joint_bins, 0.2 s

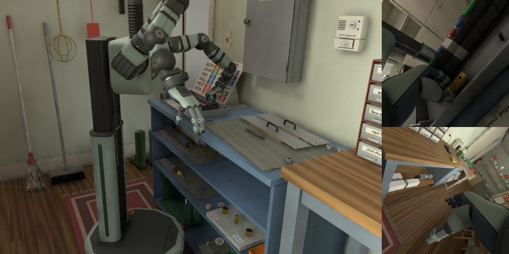R joints 140 5 -78 121 -49 3 -4, 343 -537 248, 0 0 -100, 77 -64 0, 81, tips 13 -10 103, 18 89 104, 3 90 105, -11 90 102. L joints 105 41 15 65 64 -67 128, 363 445 37, 0 -5 -100, 86 51 -3, 9, tips 12 -25 105, 20 -47 105, 5 -47 105, -8 -36 47. Torso joints 755. Base. Camera 439 -1436 566, -9 94 -33, 99 10 1

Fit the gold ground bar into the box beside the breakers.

128 128 128 128 128 128 128 255 128 128 128 128 128 128 128 128 128 128 128 128 123 122 126 124 128 128 129 2 128 128 128 128 128 128 128 128 128 128 128 128 128 128 128 128
